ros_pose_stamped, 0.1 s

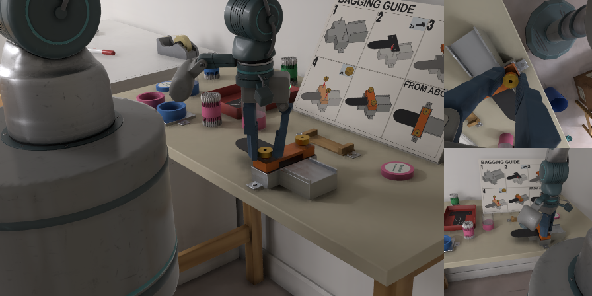R 376 -64 63, -1 0 -100, -60 80 0, 26. Camera -360 -749 514, 63 67 -40, 71 -70 -6
pose: {position: {x: 0.3763, y: -0.0638, z: 0.0626}, orientation: {x: 0.316, y: -0.949, z: 0.001, w: 0.003}}
gripper: {position: 0.0259}

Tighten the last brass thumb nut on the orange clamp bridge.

pose: {position: {x: 0.3828, y: -0.0609, z: 0.0626}, orientation: {x: 0.064, y: -0.998, z: 0.002, w: 0.000}}
gripper: {position: 0.0151}
